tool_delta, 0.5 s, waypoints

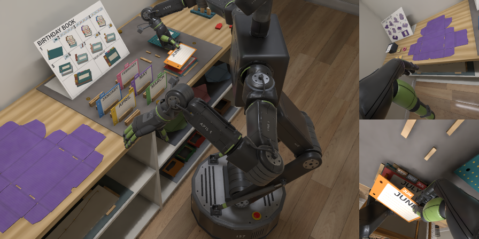R -29 1117 1552, 81 13 -56, -5 99 16, 0, tips 16 41 124, 21 52 126, 4 52 125, -12 51 122, -28 49 109. L -116 891 757, 0 100 0, 100 0 -1, 96, tips 15 12 123, 21 -106 124, 4 -106 125, -13 -107 122, -28 -104 102. Base. Camera 1990, -1 73 69, 100 2 0

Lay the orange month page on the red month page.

R500508502500499507500t501531484i497475487m501493497r500496498 L500500500 B500500500
